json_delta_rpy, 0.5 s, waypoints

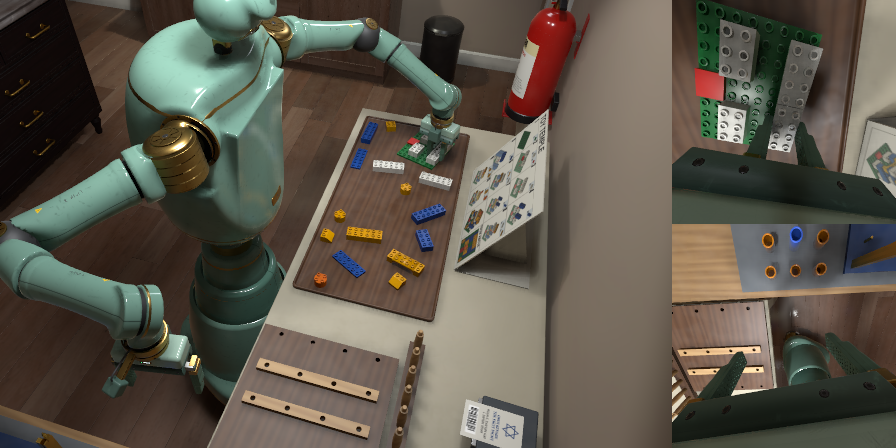R 156 -564 224, 1 0 -100, -99 -17 -1, 110. L 502 461 30, 2 1 -100, 95 -32 2, 31. Base. Camera 546 -927 1091, -18 68 -72, 96 28 2

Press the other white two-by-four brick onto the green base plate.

{"right": {"position": {"x": 1.8, "y": 1.3, "z": 0.7}, "rotation": {"roll": -0.1, "pitch": 0.1, "yaw": 0.0}}, "left": {"position": {"x": -0.7, "y": 0.1, "z": -2.5}, "rotation": {"roll": -0.1, "pitch": 0.3, "yaw": 0.0}, "grip": 0.19}, "base": {"forward": 0.1, "left": 0.0, "turn_left": 0.0}}
